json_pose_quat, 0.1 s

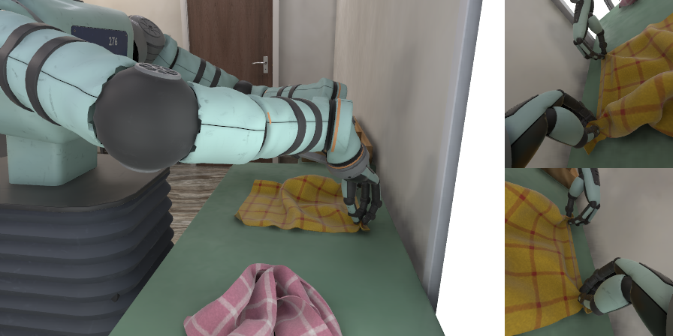R 574 -43 20, 0 0 -100, 72 70 0, 0, tips 13 37 102, 18 48 104, 3 46 103. L 576 135 21, 0 0 -100, -63 77 0, 0, tips 13 -36 102, 17 -48 105, 3 -48 104. Base. Camera 489 -668 297, -15 95 -29, 99 15 -1
{"right": {"position": [0.574, -0.043, 0.020], "rotation": [0.000, 0.389, 0.921, 0.000], "gripper": 0.000, "thumb": [0.013, 0.037, 0.102], "index": [0.018, 0.048, 0.104], "middle": [0.003, 0.046, 0.103]}, "left": {"position": [0.576, 0.135, 0.021], "rotation": [0.000, -0.337, 0.942, 0.001], "gripper": 0.000, "thumb": [0.013, -0.036, 0.102], "index": [0.017, -0.048, 0.105], "middle": [0.003, -0.048, 0.104]}, "base": [0.000, 0.000, 0.000]}

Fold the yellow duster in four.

{"right": {"thumb": [0.014, 0.044, 0.099], "index": [0.017, 0.041, 0.102]}, "left": {"position": [0.576, 0.134, 0.020], "rotation": [0.009, -0.337, 0.941, -0.023], "thumb": [0.014, -0.043, 0.099], "index": [0.017, -0.039, 0.101], "middle": [0.003, -0.047, 0.103]}}
